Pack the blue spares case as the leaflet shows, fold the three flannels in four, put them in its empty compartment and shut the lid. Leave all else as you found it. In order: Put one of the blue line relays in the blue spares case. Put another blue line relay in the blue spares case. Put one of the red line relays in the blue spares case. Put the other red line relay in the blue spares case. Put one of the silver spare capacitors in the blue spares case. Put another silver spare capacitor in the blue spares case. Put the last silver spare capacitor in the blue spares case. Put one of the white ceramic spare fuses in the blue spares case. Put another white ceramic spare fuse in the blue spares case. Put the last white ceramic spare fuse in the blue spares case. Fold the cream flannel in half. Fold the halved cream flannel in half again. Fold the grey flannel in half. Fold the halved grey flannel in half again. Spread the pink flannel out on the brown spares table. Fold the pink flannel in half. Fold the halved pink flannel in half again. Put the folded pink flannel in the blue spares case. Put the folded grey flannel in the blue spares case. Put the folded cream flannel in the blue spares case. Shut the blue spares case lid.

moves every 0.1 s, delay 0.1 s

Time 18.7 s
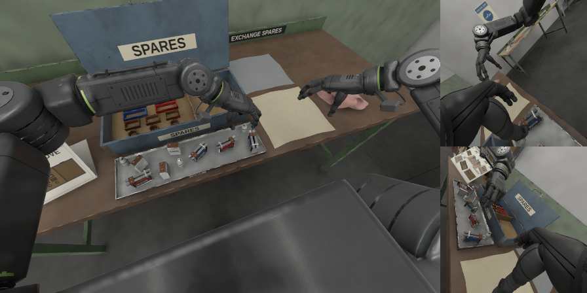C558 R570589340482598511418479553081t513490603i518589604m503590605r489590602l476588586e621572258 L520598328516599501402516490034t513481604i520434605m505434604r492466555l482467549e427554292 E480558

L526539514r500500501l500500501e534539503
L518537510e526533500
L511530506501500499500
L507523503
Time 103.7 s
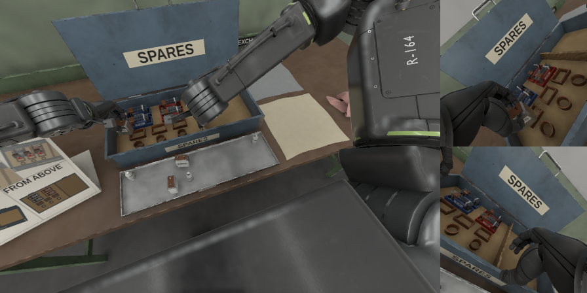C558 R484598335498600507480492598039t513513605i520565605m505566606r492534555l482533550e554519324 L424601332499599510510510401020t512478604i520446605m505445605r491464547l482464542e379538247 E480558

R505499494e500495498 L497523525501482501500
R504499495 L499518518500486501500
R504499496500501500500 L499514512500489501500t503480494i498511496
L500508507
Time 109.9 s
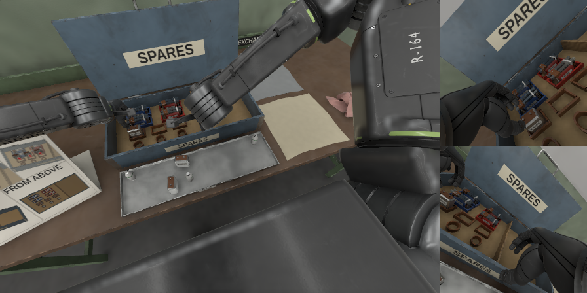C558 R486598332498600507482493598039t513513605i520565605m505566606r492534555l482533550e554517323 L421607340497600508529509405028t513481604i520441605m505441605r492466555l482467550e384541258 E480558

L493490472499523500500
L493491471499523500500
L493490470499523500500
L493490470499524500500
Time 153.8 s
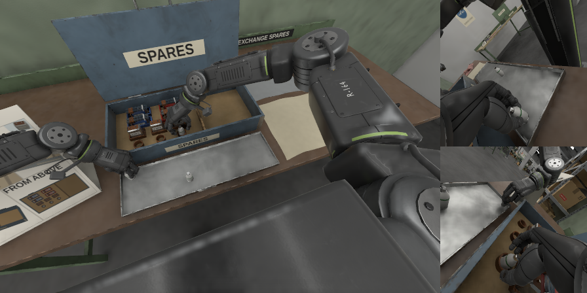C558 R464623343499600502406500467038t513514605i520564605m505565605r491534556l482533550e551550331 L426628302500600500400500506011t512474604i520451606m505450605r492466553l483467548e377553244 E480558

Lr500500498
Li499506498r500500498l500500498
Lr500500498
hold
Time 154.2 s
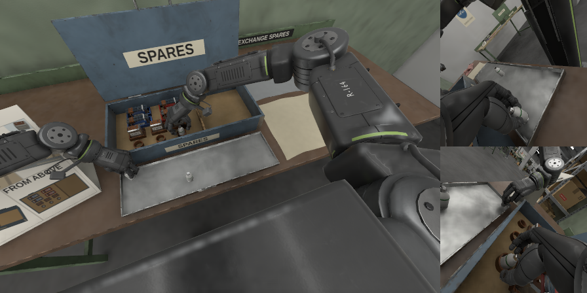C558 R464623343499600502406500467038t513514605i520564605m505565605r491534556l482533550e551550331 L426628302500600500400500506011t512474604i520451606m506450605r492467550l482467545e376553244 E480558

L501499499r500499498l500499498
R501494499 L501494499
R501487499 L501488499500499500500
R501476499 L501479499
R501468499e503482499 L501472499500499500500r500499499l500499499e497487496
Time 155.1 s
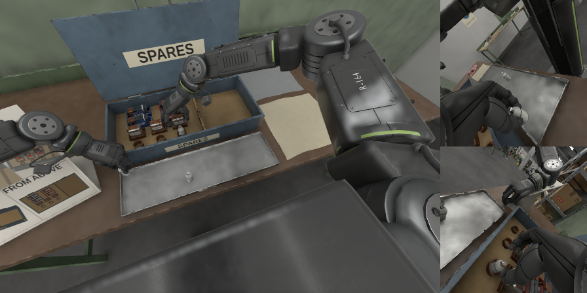C558 R464610343499600502406500467038t513514605i520564605m505565605r491534556l482533550e553542330 L425616302500600500400500504011t512474604i520451606m506450605r492465548l482465543e376548241 E480558

R512488459499504500500 L501467513500494500500
R514493455498505500500 L501476524500489500500
R513495454499505500500 L501485534500486500500
R514496454498505500500e504469491 L501492538500485500500
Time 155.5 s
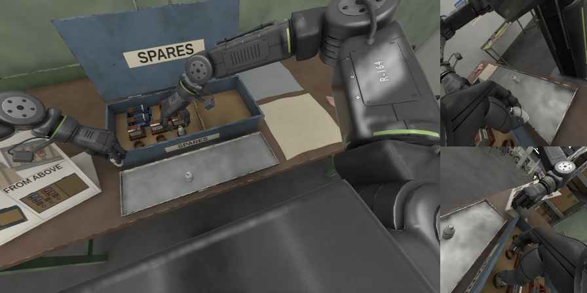C558 R467605332499600502404499471038t513514605i520564605m505565605r491534556l482533550e558534329 L426605305500600500400500498011t512474605i520451606m506450605r492464547l482465543e376544241 E480558

R514497454498505499500e499467490 L501495540500484500500
R514499454498505499500e496470490 L501496539500484500500t502488496i498508497
R512507456499506499500e491478493 L502501537501486500500t503486495m499506497
R510516458499506500500e492495499 L502508533501488500500i498509497
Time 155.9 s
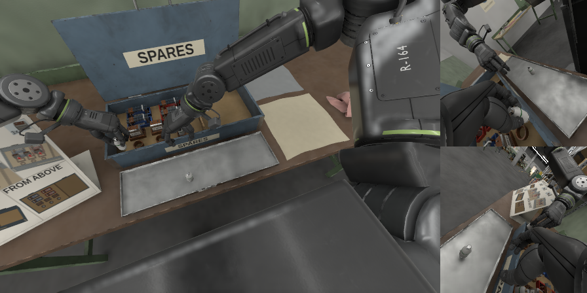C558 R472604317499600501403499477038t513514605i520564605m505565605r491534556l482533550e559523325 L426603318500600499402500481011t512474605i520451606m506450605r492464547l482465543e379543248 E480558

R508521463499506500500e498518507 L502516527501491500500
R506522469499505500500 L502520520501493501500
R505518477500505500500 L502519514
R503513484500504501500 L502514509501498501500
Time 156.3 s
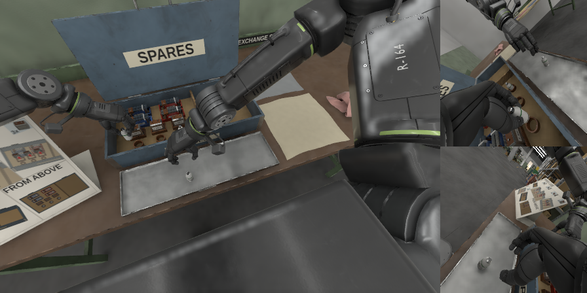C558 R474609304500600500401500483038t513514605i520564605m505565605r491534556l482533550e558525326 L426606328500600499405500469010t513473604i520451606m505450605r492464547l482465543e382544255 E480558

R502507490 L502509505
R501503495 L501504502500499500500
R501501498 L501501500
hold
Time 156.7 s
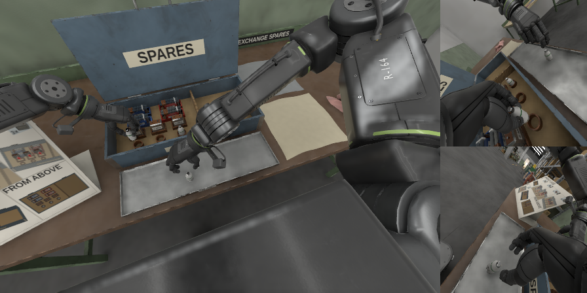C558 R475613300499600500401499486038t513514605i520564605m505565605r491534556l482533550e559533328 L426610331500600500405500467010t513473604i520451606m505451605r492464547l482465543e383546257 E480558

hold
hold
R501501499 L501499499501498500500
R500503499 L501499499501495500500
R500506499 L500500499500491500500
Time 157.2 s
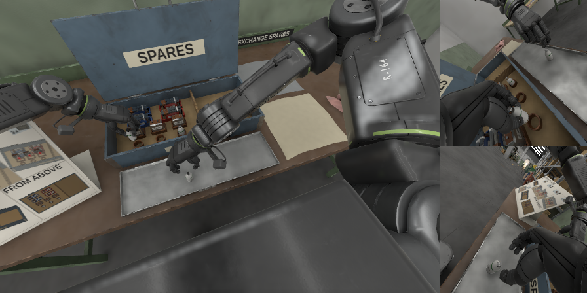C558 R475613300499600500401499486038t513514605i520564605m505565605r491534556l482533550e559533328 L426610331500600500406500465010t513473604i520451606m505451605r492464547l482465543e382546257 E480558

R500507499 L500500499500488500500e498494496
R501509499 L500501499500484499500t501487496i498510496
R501511498 L501501499500483499500
R501512498 L500501499500481499500
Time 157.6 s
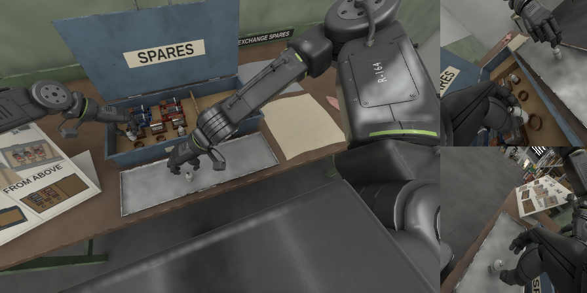C558 R475616300499600500401499486038t513514605i520564605m505565605r491534556l482533550e559536329 L426611331500600500412500453010t512473604i520451606m505450605r492464547l482465543e382545255 E480558

R501512498 L501500500500481500500
R501512499 L500501499500481500500
R501512499 L501502499500481500500
R501512499 L500502499500481499500
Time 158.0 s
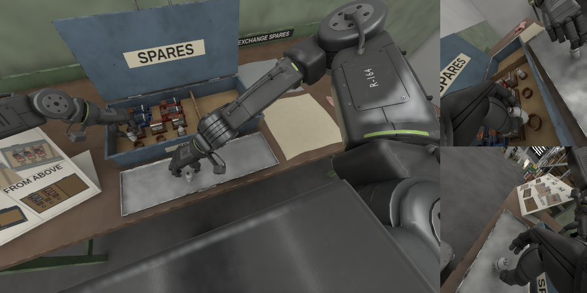C558 R475620300499600500401499486038t513514605i520564605m505565605r491534556l482533550e559540330 L426612331501600500424500435010t511474604i521452605m505450605r492464547l482465543e381542253 E480558

R500511499 L500502499500482500500
R500511499 L501505499500484500500e501494500
R500511499 L501508499500488500500t504487496m500505498e501500502
R501511499 L501511499500492500500e500507502
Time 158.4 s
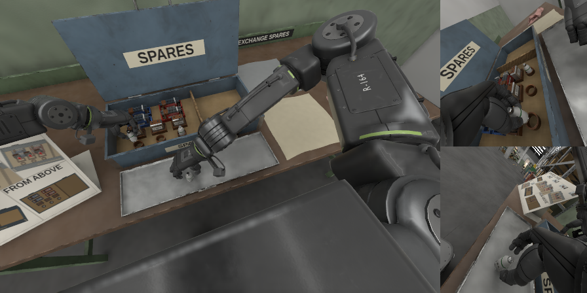C558 R475624300499600500401499486038t513514605i520564605m505565605r491534556l482533550e558544330 L426613331501600500438501421010t511474604i521452605m505450605r492464547l482465543e381538252 E480558

R501509499 L501512499e500510503
R501507499 L501511499500499500500
R501505499 L501509499
hold
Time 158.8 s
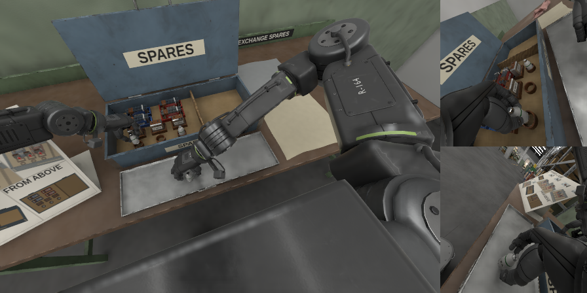C558 R475627300499600500401499486038t513514605i520564605m505565605r491534556l482533550e558547330 L426617331501600500442500418010t512474604i521452605m505451605r492464547l482465543e381541253 E480558

hold
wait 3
L501500499
L501502499
L501503499
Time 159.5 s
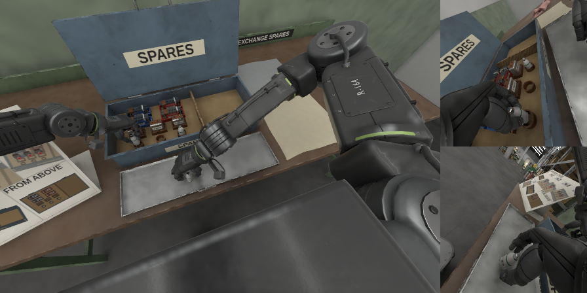C558 R475628300499600500401499486038t513514605i520564605m505565605r491534556l482533550e558548330 L426618331501600500442500419010t512474604i521452605m505451605r492464547l482465543e381542253 E480558

L501504499
L501504500
L501504500i497510495
L501504500
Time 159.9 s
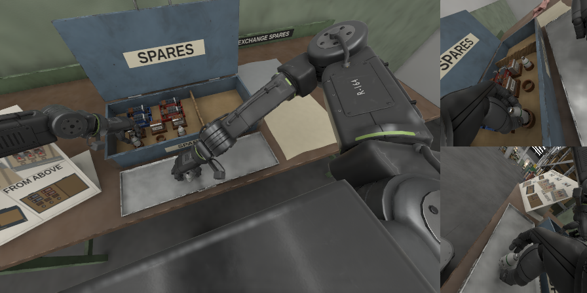C558 R475628300499600500401499486038t513514605i520564605m505565605r491534556l482533550e558548330 L426620331501600499442500419010t512474604i521452605m505451605r492464547l482465543e381542253 E480558

L501505499e500507501
L501505499e499510500
L500505499e499512500
L500504499
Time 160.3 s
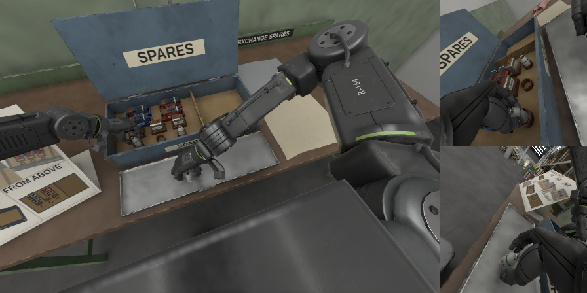C558 R475627300499600500401499486038t513514605i520564605m505565605r491534556l482533550e558548330 L426621331501600500442500419010t512474604i519452605m505451605r492464547l482465543e381544254 E480558

R500500499 L500503499
L501502499
L501501499
hold
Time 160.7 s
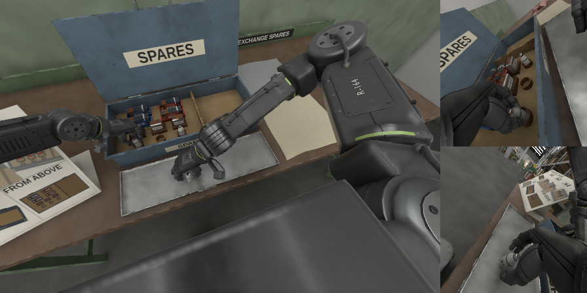C558 R475628300499600500401499486038t513514605i520564605m505565605r491534556l482533550e558548330 L426623331501600500442501419010t512474604i519452605m505451605r492464547l482465543e381546253 E480558

hold
hold
Rt500503500i500498500m500497500 Lt501490497i499508497m500503498
Rt500506500i500495500m500495500 Lt500497499i500503499m500501499
Lt500501500i500499500m500499500
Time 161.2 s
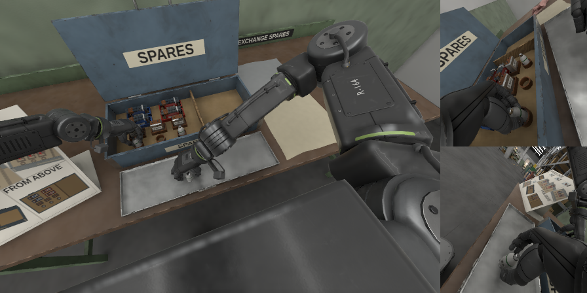C558 R475628300499600500401499486036t513515605i520563605m505563605r491534556l482533550e558548330 L426623331501600500442500419010t512474604i520452605m505451604r492464547l482465543e381546253 E480558

Rt500505500i500495500m500495500 Li499498500m500499500
Rt500505500i500495500m501495500 Lt501501500i499498500m500498500
Rt500505500m501495500 Lt501502500i500498500m500497500
Rt500505500i500495500m500495500 Lt500506500i500493500m500493500r500501501l500500501
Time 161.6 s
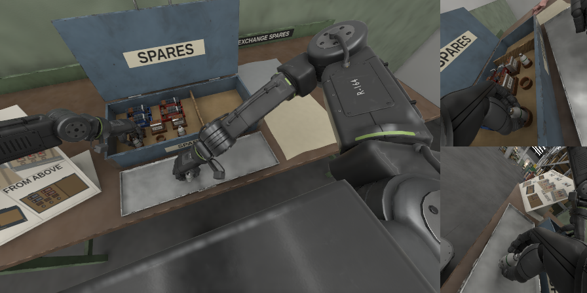C558 R475628300499600500401499486023t513521605i520556605m505557605r491534556l482533550e558548330 L426623331501600500442500419015t512476604i519449605m505449604r492464547l482465543e381546253 E480558

Rt500505500i500495500m500495500 Lt500506500i500491500m500491501r500502503l501502502
Rt500505500i500495500m500495500 Li500492500r500501505l500502504
Rt500505500i500495500m500495500 Ll500501503
Rt500501500i500495500m500499500 Lr500500502l500500502
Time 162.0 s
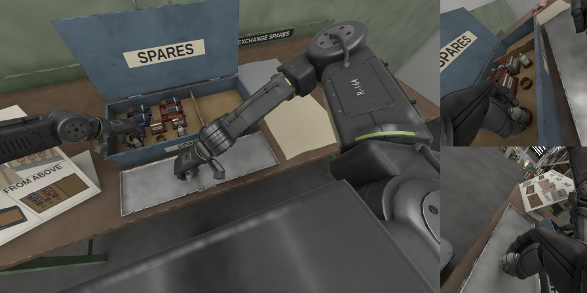C558 R475628300499600500401499486013t513526605i520551605m506552606r491534556l482533550e558548330 L426623331501600500442500419029t512482604i519440605m505440605r492466551l482467546e381546253 E480558

Rt500506498i499498499m500497498 Lr500500502l500500503
Rt501512496i499497498m500495497r500500498l501500498 Ll500500502
Rt501516495i499496498m499494497
Rt501512496m499495498r500500497 Lr500500502l501500501
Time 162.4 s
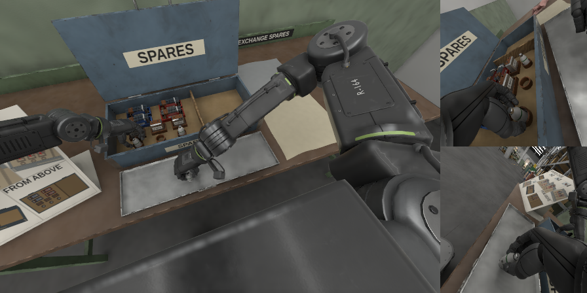C558 R475628300499600500401499486011t513527605i520551605m506551605r491534555l482533549e558548330 L426623331501600500442500419030t512482604i519439605m505440605r492466553l482467548e381546253 E480558

Rl501500498
Ri499494498m500494498r500500498
Rr500500498l500500498 Lr500501501l500500501
hold
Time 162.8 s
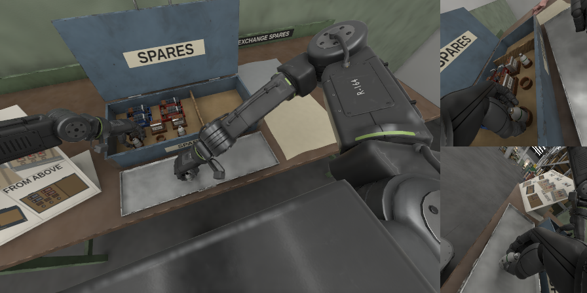C558 R475628300499600500401499486010t513528604i520551605m505551605r492533552l483533547e558548330 L426623331501600500442500419030t512483604i519439605m505440605r492466555l482467549e381546254 E480558

Rr500500498l500500498
hold
R501496499m500494497r500500498l500501498 L501497499
R501490499r500501498 L501493499
R501481499t501512496 L501486499
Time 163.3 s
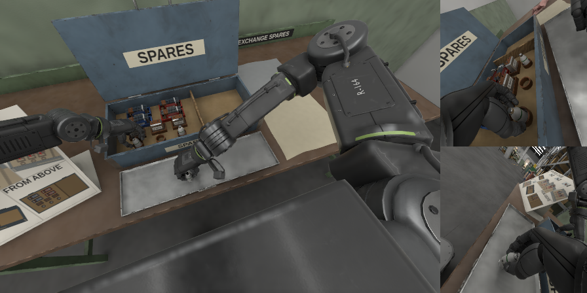C558 R475627300499600500401499486010t513528604i520550605m505551605r492533550l482534544e558548330 L426623331501600500442500419030t512483604i519439605m505440605r492467555l482467550e381546253 E480558

R501472499l500501499 L501479499
R501464499500499500500m500493497r500501499e499460495 L501472499
R501457499t501513496i498493498 L501468499
R499455502500498500500 L501465498
